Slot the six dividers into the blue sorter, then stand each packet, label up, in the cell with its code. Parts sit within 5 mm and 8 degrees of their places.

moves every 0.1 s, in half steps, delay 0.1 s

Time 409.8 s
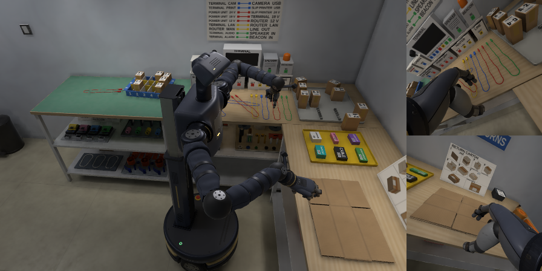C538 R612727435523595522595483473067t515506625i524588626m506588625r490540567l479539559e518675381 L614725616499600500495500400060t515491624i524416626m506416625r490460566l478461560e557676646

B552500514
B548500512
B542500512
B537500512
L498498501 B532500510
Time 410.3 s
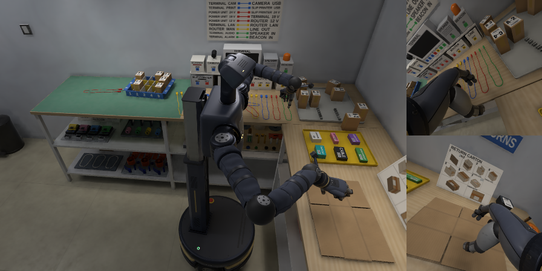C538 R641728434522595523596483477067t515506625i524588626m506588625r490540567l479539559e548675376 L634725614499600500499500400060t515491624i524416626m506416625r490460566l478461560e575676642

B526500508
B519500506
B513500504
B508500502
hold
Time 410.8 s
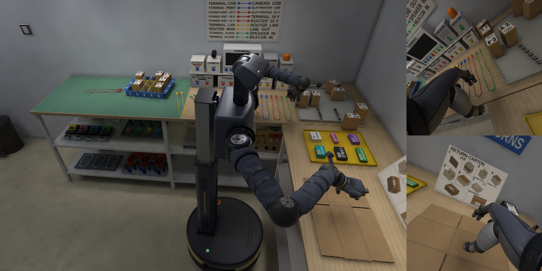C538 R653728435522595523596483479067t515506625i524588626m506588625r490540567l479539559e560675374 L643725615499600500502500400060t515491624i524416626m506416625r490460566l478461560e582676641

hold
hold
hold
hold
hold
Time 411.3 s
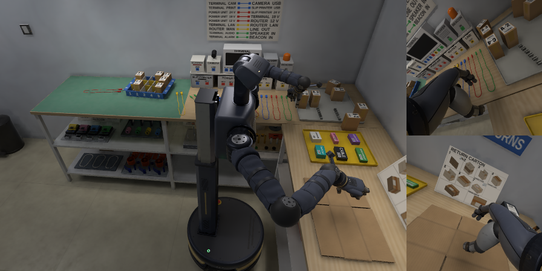C538 R653727435522595523596483479067t515506625i524588626m506588625r490540567l479539559e560675374 L643725615500600500502500400060t515491624i524416626m506416625r490460566l478461560e582676641

hold
hold
Rt500496500i500504500m500504500 L508500509500506500500t500502500i500499500m500499500
Rt500489500i500511500m500511500 L520500518500512500500
L535498530500520500500t500501500
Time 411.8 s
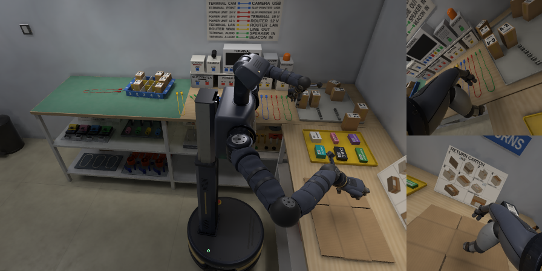C538 R653727434522595523596483479071t515504625i524590626m506590625r490540567l479539559e560675374 L644725616499600500498500400061t515491624i524415626m506415625r490460566l478461560e582676641

L547498542500528500500m500499500
L553498549500534500500
L557498552501536497500
L556498553501538497500
L554498554501538497500
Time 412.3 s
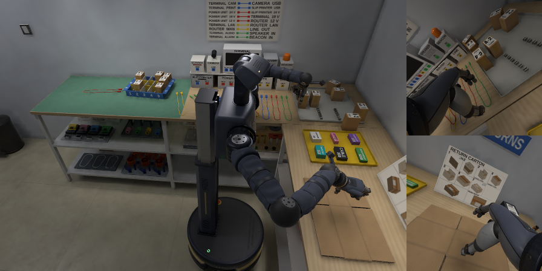C538 R653727435522595523596483479088t515495625i524599626m506598625r490540567l479539559e560675374 L657724628499600500471500404062t515492624i524415626m506414625r490460566l478461560e578677642

L551498553501538497500
L547498551500536500500
L543496551500536500500
L541496548501538497500
L535498546501538497500
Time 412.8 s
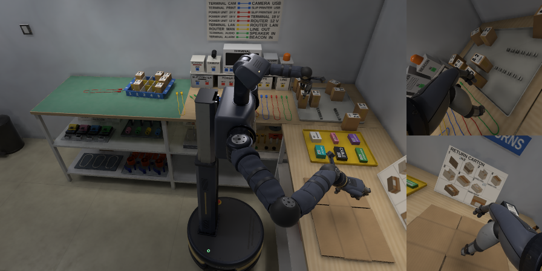C538 R653727435522595523596483479088t515495625i524599626m506598625r490540567l479539559e560675374 L670724641499600500441499419062t515492624i524415626m506414625r490460566l478461560e577677643

L531498544499536498500
L529498543499536498500
L527498540501538497500
L520498537501538497500
L516498535499536498500
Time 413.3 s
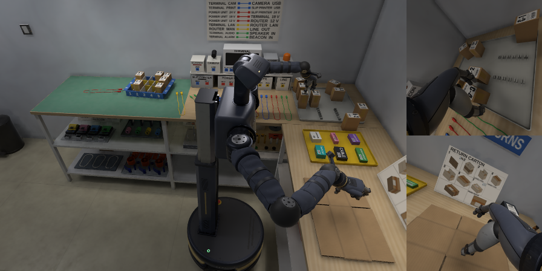C538 R653727435522595523596483479088t515495625i524599626m506598625r490540567l479539559e560675374 L678724653499600500417500444062t515492624i524415626m506414625r490460566l478461560e576677643

L514498534500536500500
L510498531500536500500
L506498529500536500500
L503498528501536497500
L499498526501538497500
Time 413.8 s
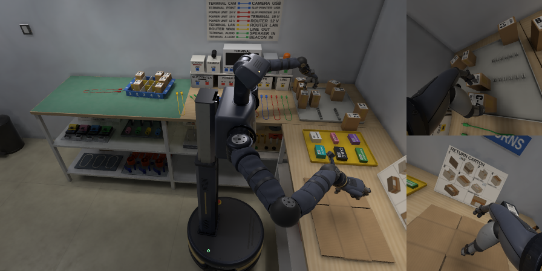C538 R653727435522595523596483479088t515495625i524599626m506598625r490540567l479539559e560675374 L680723661499600500403499474062t515492624i524415626m506414625r490460566l478461560e579677642

L497498525500538500500
L495496522500536500500
L494496520500536500500
L493498519500536500500
L494500518500532500500
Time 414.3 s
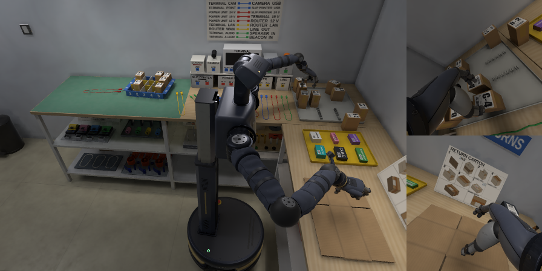C538 R653727435522595523596483479088t515495625i524599626m506598625r490540567l479539559e560675374 L679722667500600499400500508062t515492624i524415626m506414625r490460566l478461560e584676640

L496500512502524499500
L497498507502516499500
L498498504500508500500
L498498501500504500500
hold
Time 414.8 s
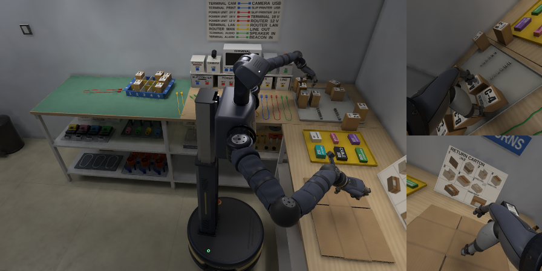C538 R653727435522595523596483479088t515495625i524599626m506598625r490540567l479539559e560675374 L679722670500600500403500524062t515492624i524415626m506414625r490460566l478461560e588676639

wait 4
R500500500
hold
hold
L497514502
L497532502
L494550501
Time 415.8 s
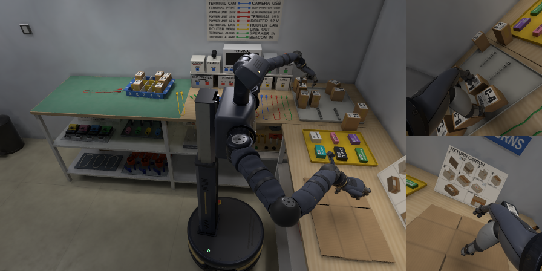C538 R653727435522595523596483479088t515495625i524599626m506598625r490540567l479539559e560675374 L678724670500600500403500525062t515492624i524415626m506414625r490460566l478461560e588677639

L494560501500498500500
L496558500
R500500500 L498548501
L500530500
L500516500
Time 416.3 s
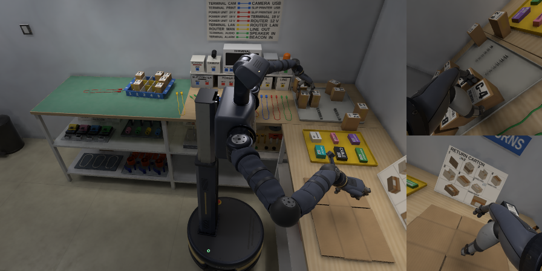C538 R653727435522595523596483479088t515495625i524599626m506598625r490540567l479539559e560675374 L677738670500600500403500524062t515492624i524415626m506414625r490460566l478461560e588679639

L499506498
R500500500
L500500500
hold
hold
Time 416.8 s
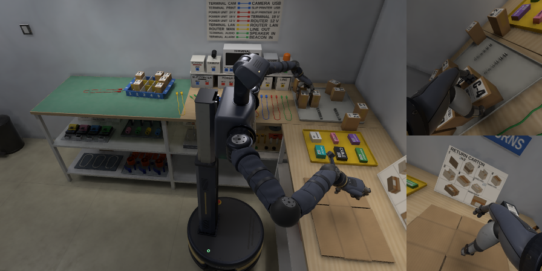C538 R654727435522595523596483479088t515495625i524599626m506598625r490540567l479539559e560675374 L677739670500600500403500524062t515492624i524415626m506414625r490460566l478461560e588679639

L502500499t500495500i500504500m500504500
L503498498t500494500m500505500
L503498498i500504500m500505500
Lt500495500i500505500m500505500
L500500500t500496500i500505500m500505500
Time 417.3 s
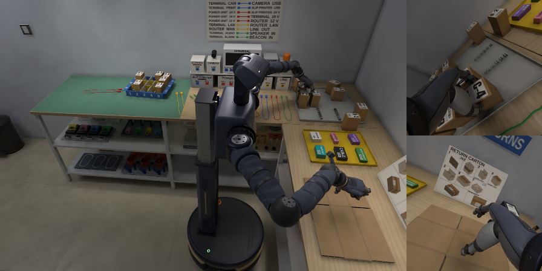C538 R654727435522595523596483479088t515495625i524599626m506598625r490540567l479539559e560675374 L678739670500600500403500524053t515487624i524419626m506419626r490460566l478461560e589679639

Lt500501500i500500499m500501500
Lt500491499i500503499m500504499r500500499l501499499
Lt501481497i499508499m500508498r500500497l501500497
Lt502474495i499512499m500512497l501500497
L500496500t502476496r500500497l501500497
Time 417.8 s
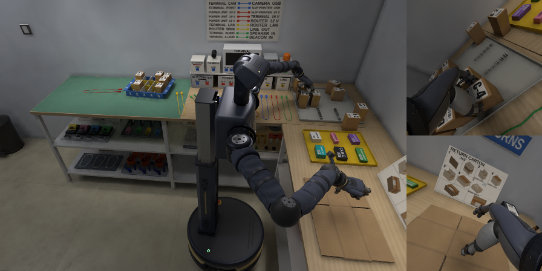C538 R654727435522595523596483479088t515495625i524599626m506598625r490540567l479539559e560675374 L678739670500600500403500524048t515484624i524421625m506421625r490460564l479461557e589679639

L500486500t502475495i499513498m499514496r500500497l501500497
L500474500r500500497
L500458496500496500500r500500497l500500498
L495448489498490501500
L492446479498480501500m500513497r500499497l500499498
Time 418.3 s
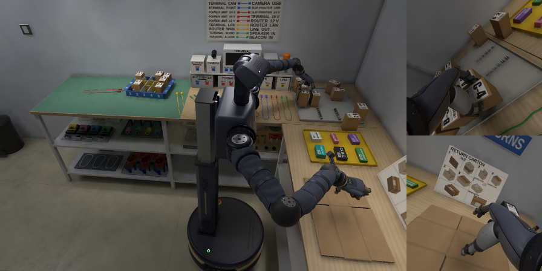C538 R654727435522595523596483479088t515495625i524599626m506598625r490540567l479539559e560675374 L678732669500600500402500521047t515484624i524421625m506422625r490460560l479461554e586678640

L491452473500472500500
L491460466500466500500
L489464462500464500500t501475495r499499498l500499499
L488466461500462500500
L489466462500460500500
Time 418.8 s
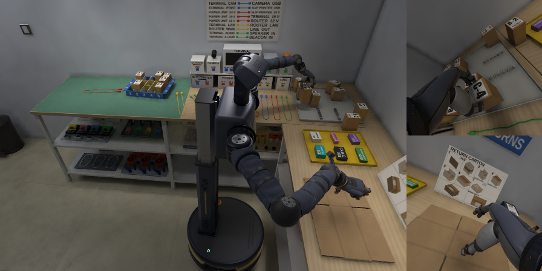C538 R654727435522595523596483479088t515495625i524599626m506598625r490540567l479539559e560675374 L675721660500600500400500490047t515484624i524422625m506422625r490459557l479459552e573677643

L487468463500460500500r500498499l500499499
L487470463500462500500
L486472462500462500500
L484474463498460501500
L485478464498460501500
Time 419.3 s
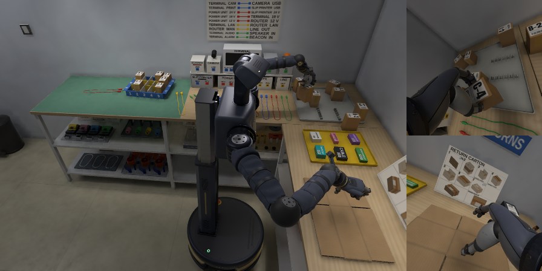C538 R654727435522595523596483479088t515495625i524599626m506598625r490540567l479539559e560675374 L671714651500600500410500456047t515484624i524422625m506422625r490457556l478458551e569677644

L485484464500462500500
L485486464500462500500
L483488464498462501500
L483488464498462501500
L484490465500462500500
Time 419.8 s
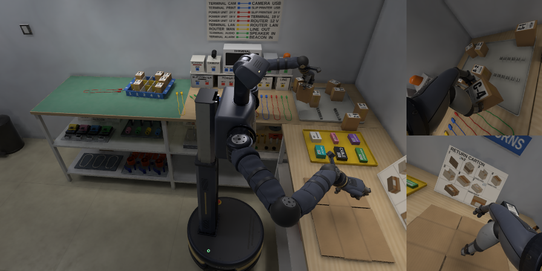C538 R654727435522595523596483479088t515495625i524599626m506598625r490540567l479539559e560675374 L667710641501600499431500427047t515484624i524422625m506422625r490457556l478458551e572676643

L484490465501462502500
L484490465501462502500
L484490465500460500500
L482490467498460501500
L482490467499462503500
